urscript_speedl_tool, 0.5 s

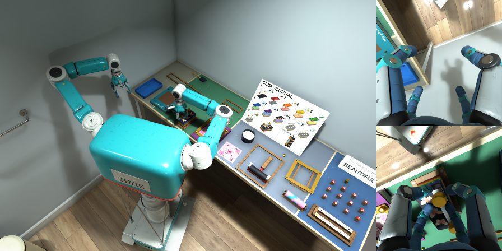R -56 1130 1000, 1 100 -1, 38 0 93, 34, tips 0 -24 123, 23 0 123, 0 23 123, -23 0 123. L -422 986 1090, 0 100 -1, -33 -1 -94, 93, tips 0 53 123, 53 0 124, 0 -53 123, -54 0 123. Base. Camera 1194, 0 77 63, 100 1 0

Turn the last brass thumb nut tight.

speedl(in_tool([0.000, 0.000, -0.002, -0.02, -0.01, -2.06]), a=5) # right
rq_move(187) # right
set_thumb([0.000, 0.000, 0.000]) # right
set_index([0.000, 0.000, 0.000]) # right
set_middle([0.000, 0.000, 0.000]) # right
set_ring([0.000, 0.000, 0.000]) # right
speedl(in_tool([0.000, 0.000, 0.000, 0.00, 0.00, 0.00]), a=5) # left
rq_move(67) # left
set_thumb([0.000, 0.000, 0.000]) # left
set_index([0.000, 0.000, 0.000]) # left
set_middle([0.000, 0.000, 0.000]) # left
set_ring([0.000, 0.000, 0.000]) # left
set_base([0.000, 0.000, 0.000])
